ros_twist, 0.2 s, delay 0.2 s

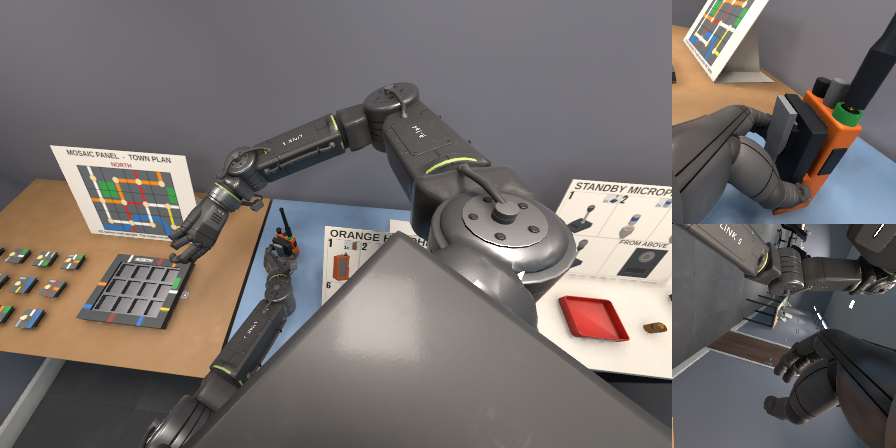R 464 10 321, 44 78 -44, -82 55 15, 24, tips 13 22 104, 19 58 105, 5 58 105, -8 33 56, -18 32 50. L 458 -184 48, 28 -78 -56, -94 -33 -1, 51, tips 13 -8 104, 20 -72 105, 5 -72 105, -9 -36 47, -18 -35 42. Base. Head -45 57. Camera 101 -51 738, 38 -39 -84, -71 -70 0

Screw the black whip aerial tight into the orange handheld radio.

right_twist: {linear: {x: -0.013, y: -0.108, z: -0.009}, angular: {x: -0.83, y: -0.67, z: 0.61}}
right_gripper: {position: 0.024}
right_thumb: {thumb_x: 0.000, thumb_y: 0.000, thumb_z: 0.000}
right_index: {index_x: 0.000, index_y: 0.000, index_z: 0.000}
right_middle: {middle_x: 0.000, middle_y: 0.000, middle_z: 0.000}
right_ring: {ring_x: 0.000, ring_y: 0.000, ring_z: 0.000}
right_little: {little_x: 0.000, little_y: 0.000, little_z: 0.000}
left_twist: {linear: {x: 0.000, y: 0.000, z: 0.000}, angular: {x: 0.00, y: 0.00, z: 0.00}}
left_gripper: {position: 0.037}
left_thumb: {thumb_x: 0.000, thumb_y: 0.000, thumb_z: 0.000}
left_index: {index_x: 0.000, index_y: 0.000, index_z: 0.000}
left_middle: {middle_x: 0.000, middle_y: 0.000, middle_z: 0.000}
left_ring: {ring_x: 0.000, ring_y: 0.000, ring_z: 0.000}
left_little: {little_x: 0.000, little_y: 0.000, little_z: 0.000}
cmd_vel: {linear: {x: 0.000, y: 0.000}, angular: {z: 0.00}}
head: {pan: 0.00, tilt: 0.00}
